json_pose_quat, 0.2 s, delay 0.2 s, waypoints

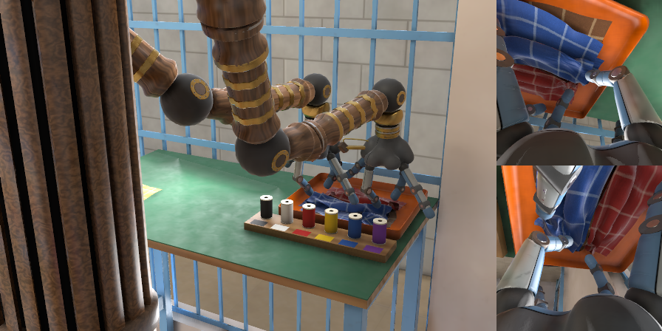R 716 -315 36, 13 0 -99, 88 -46 11, 40, tips 0 -30 179, 144 0 160, 0 30 179, -146 0 158. L 716 -124 34, 13 0 -99, -88 46 -11, 40, tips 0 30 179, 146 0 157, 0 -30 179, -146 0 157. Base. Camera -651 -724 618, 81 49 -33, 51 -86 -2
{"right": {"position": [0.716, -0.315, 0.036], "rotation": [0.033, 0.852, 0.520, 0.054], "gripper": 0.040, "thumb": [0.000, -0.030, 0.179], "index": [0.144, 0.000, 0.160], "middle": [0.000, 0.030, 0.179], "ring": [-0.146, 0.000, 0.158]}, "left": {"position": [0.716, -0.124, 0.034], "rotation": [0.054, -0.521, 0.851, -0.033], "gripper": 0.040, "thumb": [0.000, 0.030, 0.179], "index": [0.146, 0.000, 0.157], "middle": [0.000, -0.030, 0.179], "ring": [-0.146, 0.000, 0.157]}, "base": [0.000, 0.000, 0.000]}

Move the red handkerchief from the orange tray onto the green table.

{"right": {"position": [0.716, -0.316, 0.052], "rotation": [0.034, 0.853, 0.518, 0.053], "index": [0.146, 0.000, 0.157]}, "left": {"position": [0.717, -0.125, 0.048], "rotation": [0.054, -0.521, 0.851, -0.032], "thumb": [0.000, 0.029, 0.179], "index": [0.147, 0.000, 0.158]}}
